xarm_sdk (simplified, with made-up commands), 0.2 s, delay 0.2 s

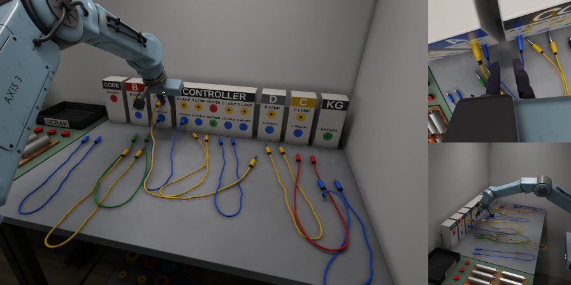R 803 107 947, 50 -1 -86, -3 -100 0, 21. Base. Camera 38 -249 1238, 86 21 -47, 24 -97 1
arm.set_servo_cartesian([803.2, 106.8, 946.9, 179.9, -30.1, -1.4])
arm.set_gripper_position(251)
base.move(0.0, 0.0, 0.0)

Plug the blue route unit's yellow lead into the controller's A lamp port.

arm.set_servo_cartesian([758.8, 15.2, 931.0, 179.9, -30.2, -3.3])
base.move(0.0, 0.2, 0.0)
